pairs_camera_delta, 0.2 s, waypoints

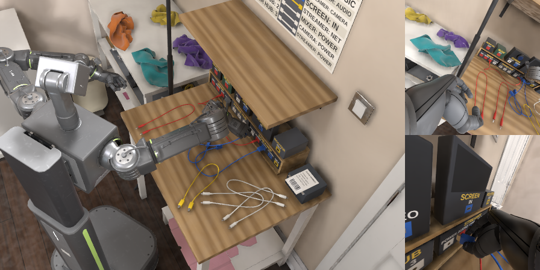R 193 -13 1702, 43 36 83, 73 40 -55, 9, tips 14 27 104, 20 47 106, 5 48 105, -8 35 50, -18 34 45. L -346 -194 1676, 59 80 0, -47 34 -81, 10, tips 15 -23 91, 15 -56 92, 6 -36 62, -8 -34 55, -18 -32 50. Base. Camera 1395, 4 -62 -78

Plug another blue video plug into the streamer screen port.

R: position x=+1 y=+3 z=-3 rotation rx=+1.8 ry=-1.1 rz=+1.6 grip=-9 thumb thumb_x=+1 thumb_y=+7 thumb_z=-2 index index_x=-1 index_y=-4 index_z=-1 middle middle_x=+0 middle_y=-3 middle_z=-1 ring ring_x=+0 ring_y=+0 ring_z=+0 little little_x=+0 little_y=+0 little_z=+0 | L: thumb thumb_x=+1 thumb_y=+0 thumb_z=+0 middle middle_x=+0 middle_y=+0 middle_z=-1 ring ring_x=+0 ring_y=+0 ring_z=+0 little little_x=+0 little_y=+0 little_z=+0 | base forward=+0 left=+0 turn_left=+0.0
